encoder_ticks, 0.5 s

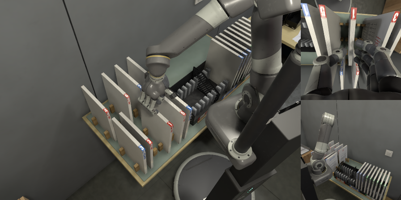R joints 10 22 74 125 -40 58 -45, 287 349 359, -2 5 -100, -31 95 5, 22, tips 0 -24 176, 30 21 178, 0 21 178, -30 22 178. Torso joints 977. Base. Camera -269 612 1261, 53 -23 -82, -42 -91 -2
2164,2295,2891,3468,1592,2706,1540,22,0,-24,176,30,21,178,0,21,178,-30,22,178,977,0,0,2048

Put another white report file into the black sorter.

1886,2471,2831,3306,1389,2815,1751,21,0,-24,177,30,21,178,0,21,178,-30,22,178,977,0,0,2048
